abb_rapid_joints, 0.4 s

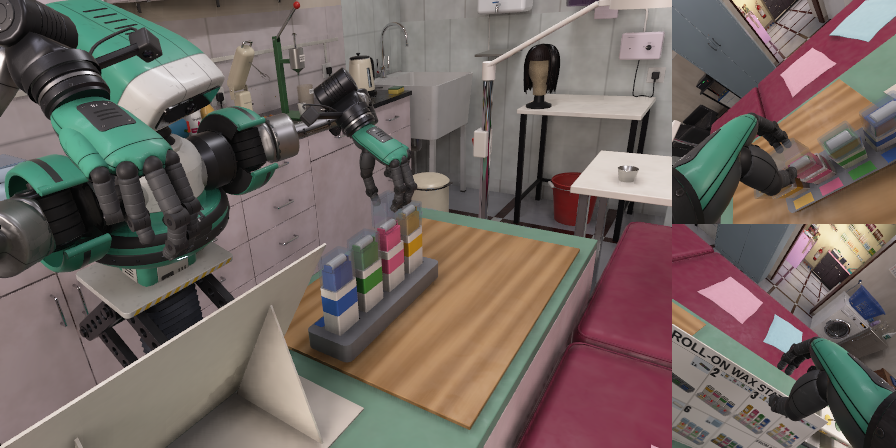R joints 113 57 -51 99 77 -107 35, 522 -281 359, 1 0 -100, 100 -1 1, 38, tips 15 20 125, 24 73 125, 6 73 126, -10 41 66, -21 39 59. L joints 115 67 -75 128 77 -89 60, 477 191 216, 1 0 -100, -100 1 -1, 28, tips 14 -26 124, 23 -69 125, 6 -69 125, -10 -43 56, -22 -41 51. Torso joints 160. Base. Camera 929 -510 546, -58 71 -40, 79 60 -9
T_ROB_R: MoveAbsJ [112.8,56.8,-50.7,99.2,76.5,-106.9,35.4], vmax, fine, tool0;
T_ROB_R: g_MoveTo 37.9;
T_ROB_R: Set_thumb [15.1,20.3,124.7];
T_ROB_R: Set_index [23.5,73.3,124.9];
T_ROB_R: Set_middle [6.0,73.3,125.7];
T_ROB_R: Set_ring [-9.9,40.6,66.2];
T_ROB_R: Set_little [-21.0,39.3,59.3];
T_ROB_L: MoveAbsJ [115.2,66.8,-74.9,128.3,76.7,-88.8,60.0], vmax, fine, tool0;
T_ROB_L: g_MoveTo 28.1;
T_ROB_L: Set_thumb [14.4,-26.1,123.9];
T_ROB_L: Set_index [23.3,-69.2,125.2];
T_ROB_L: Set_middle [5.8,-69.3,124.8];
T_ROB_L: Set_ring [-10.4,-42.8,55.8];
T_ROB_L: Set_little [-22.0,-41.2,50.7];
Set_torso [159.9];
Set_base [0.0,0.0,0.0];

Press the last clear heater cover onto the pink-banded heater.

T_ROB_R: g_MoveTo 37.5;
T_ROB_R: Set_thumb [15.1,20.5,124.7];
T_ROB_R: Set_middle [6.0,73.2,125.7];
T_ROB_R: Set_ring [-9.9,40.8,65.9];
T_ROB_R: Set_little [-20.9,38.5,59.8];
T_ROB_L: MoveAbsJ [113.6,67.5,-75.6,129.4,75.0,-87.4,60.6], vmax, fine, tool0;
T_ROB_L: g_MoveTo 13.1;
T_ROB_L: Set_thumb [17.0,-53.8,114.0];
T_ROB_L: Set_index [21.8,-54.7,121.3];
T_ROB_L: Set_middle [5.5,-57.1,120.6];
T_ROB_L: Set_ring [-10.6,-43.1,55.6];
T_ROB_L: Set_little [-21.2,-40.4,51.1];
Set_base [0.1,0.0,0.0];
